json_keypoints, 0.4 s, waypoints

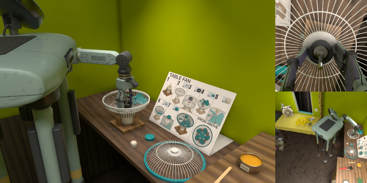R 457 -376 134, 0 0 -100, -65 76 0, 68. Base. Camera -661 -309 664, 92 -11 -38, -12 -99 -2
{"arm": {"points": [457.1, -375.6, 254.2, 485.3, -409.2, 134.1, 428.0, -342.3, 134.3]}, "base": [0.0, 0.0, 0.000]}

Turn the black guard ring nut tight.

{"arm": {"points": [457.0, -375.4, 254.7, 500.7, -371.6, 134.6, 413.0, -380.0, 134.7]}}
